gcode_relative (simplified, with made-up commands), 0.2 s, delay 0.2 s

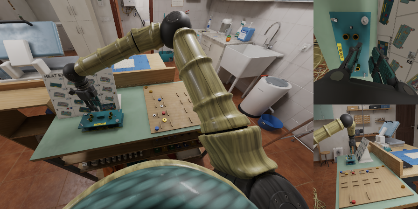R 679 187 119, 0 0 -100, 90 -45 0, 29. Base. Head -19 46. Camera 127 -27 597, 66 -23 -71, -33 -94 0

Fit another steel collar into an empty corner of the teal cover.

G91 G1 X-7.7 Y-54.9 Z0.2 A0.2 B0.3 C9.6 S29.9
